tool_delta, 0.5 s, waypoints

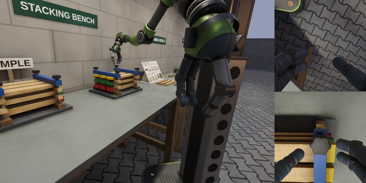R -193 118 1380, 0 100 0, 50 0 86, 49, tips 0 -34 145, 12 32 146, -12 33 146. L 120 94 259, 0 100 0, 26 0 -96, 37, tips 0 28 145, 12 -26 146, -12 -27 147. Base. Camera 354, 1 28 96, 100 -4 0

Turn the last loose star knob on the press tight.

R499500523500500481491t500505500i500496500m500495500 L500500500500500500501t500500500i500501500m500500500 B500500500
